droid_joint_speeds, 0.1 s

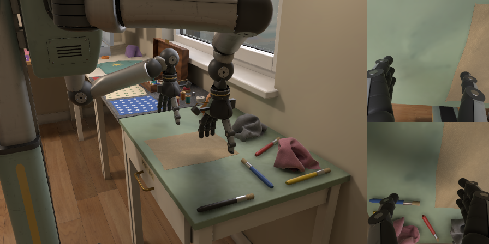R joints 89 33 -112 106 -69 -7 67, 468 -153 850, 0 0 -100, -9 100 0, 118, tips 0 -69 146, 23 67 147, 0 67 147, -23 67 147. L joints 1 5 -12 113 13 -114 90, 443 197 818, 0 0 -100, 0 -100 0, 126, tips 0 76 145, 23 -74 147, 0 -74 147, -23 -74 147. Torso joints 772. Base. Camera -33 -996 1327, 38 84 -39, 91 -41 -1

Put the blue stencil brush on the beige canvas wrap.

[0.02, 0.06, -0.08, -0.08, 0.08, 0.03, -0.65, 0.20, 0.000, 0.013, 0.001, 0.000, -0.032, 0.000, 0.000, -0.032, 0.000, 0.000, -0.032, 0.000, 0.00, 0.00, 0.00, 0.00, 0.00, 0.00, 0.00, 0.00, 0.000, 0.000, 0.000, 0.000, 0.000, 0.000, 0.000, 0.000, 0.000, 0.000, 0.000, 0.000, 0.000, 0.000, 0.000, 0.00]
